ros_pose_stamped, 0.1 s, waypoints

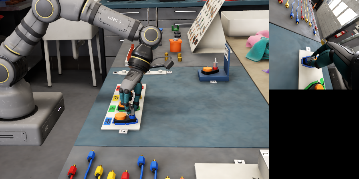R 474 -136 46, 0 0 -100, -61 -79 0, 5, tips 13 26 105, 13 51 106, 5 38 53. Base. Camera 574 -1055 469, -9 93 -37, 100 8 -4
pose: {position: {x: 0.4737, y: -0.1362, z: 0.0456}, orientation: {x: 0.946, y: -0.325, z: 0.000, w: 0.001}}
gripper: {position: 0.0052}
thumb: {thumb_x: 0.0130, thumb_y: 0.0263, thumb_z: 0.1047}
index: {index_x: 0.0133, index_y: 0.0506, index_z: 0.1057}
middle: {middle_x: 0.0054, middle_y: 0.0376, middle_z: 0.0532}
base: {forward: 0.0000, left: 0.0000, turn_left: 0.000}

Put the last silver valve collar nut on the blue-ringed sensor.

pose: {position: {x: 0.4738, y: -0.1362, z: 0.0457}, orientation: {x: 0.968, y: -0.250, z: 0.001, w: 0.000}}
gripper: {position: 0.0079}
thumb: {thumb_x: 0.0130, thumb_y: 0.0243, thumb_z: 0.1047}
index: {index_x: 0.0132, index_y: 0.0531, index_z: 0.1057}
middle: {middle_x: 0.0053, middle_y: 0.0376, middle_z: 0.0531}
base: {forward: -0.0010, left: -0.0004, turn_left: 0.000}
